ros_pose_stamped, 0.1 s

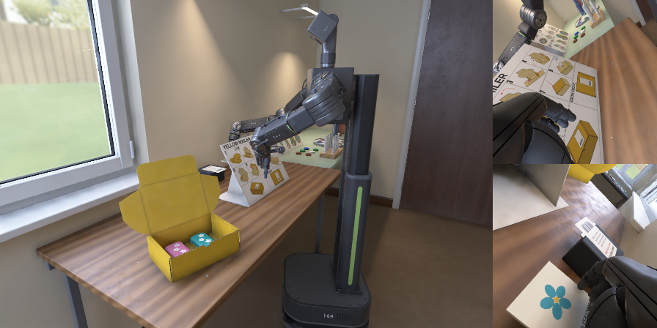R 548 -248 77, 0 0 -100, 34 94 0, 39, tips 13 6 100, 12 79 100, 6 38 53, -9 36 47, -19 35 43. L 308 228 169, 0 -11 -99, -1 99 -11, 80, tips 12 7 104, 18 -85 105, 3 -86 105, -11 -86 102, -23 -82 89. Base. Camera 231 1370 552, 13 -95 -29, -99 -14 -1
right_pose: {position: {x: 0.5482, y: -0.2481, z: 0.0774}, orientation: {x: 0.173, y: 0.985, z: 0.000, w: 0.001}}
right_gripper: {position: 0.0393}
right_thumb: {thumb_x: 0.0126, thumb_y: 0.0064, thumb_z: 0.0995}
right_index: {index_x: 0.0125, index_y: 0.0787, index_z: 0.0996}
right_middle: {middle_x: 0.0058, middle_y: 0.0379, middle_z: 0.0529}
right_ring: {ring_x: -0.0089, ring_y: 0.0360, ring_z: 0.0469}
right_little: {little_x: -0.0186, little_y: 0.0349, little_z: 0.0428}
left_pose: {position: {x: 0.3077, y: 0.2280, z: 0.1692}, orientation: {x: 0.003, y: -0.999, z: 0.053, w: 0.002}}
left_gripper: {position: 0.0799}
left_thumb: {thumb_x: 0.0124, thumb_y: 0.0070, thumb_z: 0.1043}
left_index: {index_x: 0.0175, index_y: -0.0854, index_z: 0.1055}
left_middle: {middle_x: 0.0034, middle_y: -0.0857, middle_z: 0.1051}
left_ring: {ring_x: -0.0106, ring_y: -0.0858, ring_z: 0.1018}
left_little: {little_x: -0.0229, little_y: -0.0824, little_z: 0.0886}
base: {forward: 0.0000, left: 0.0000, turn_left: 0.000}

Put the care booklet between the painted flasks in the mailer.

right_pose: {position: {x: 0.5135, y: -0.2732, z: 0.1039}, orientation: {x: 0.190, y: 0.982, z: 0.000, w: 0.000}}
right_gripper: {position: 0.0240}
right_thumb: {thumb_x: 0.0134, thumb_y: 0.0321, thumb_z: 0.0916}
right_index: {index_x: 0.0164, index_y: 0.0429, index_z: 0.0907}
right_middle: {middle_x: 0.0058, middle_y: 0.0380, middle_z: 0.0536}
right_ring: {ring_x: -0.0086, ring_y: 0.0361, ring_z: 0.0470}
right_little: {little_x: -0.0181, little_y: 0.0349, little_z: 0.0433}
left_pose: {position: {x: 0.3069, y: 0.2275, z: 0.1696}, orientation: {x: 0.003, y: -0.999, z: 0.053, w: 0.001}}
left_gripper: {position: 0.0801}
left_thumb: {thumb_x: 0.0122, thumb_y: 0.0071, thumb_z: 0.1041}
left_index: {index_x: 0.0177, index_y: -0.0858, index_z: 0.1054}
left_middle: {middle_x: 0.0036, middle_y: -0.0864, middle_z: 0.1056}
left_ring: {ring_x: -0.0105, ring_y: -0.0864, ring_z: 0.1021}
left_little: {little_x: -0.0233, little_y: -0.0842, little_z: 0.0876}
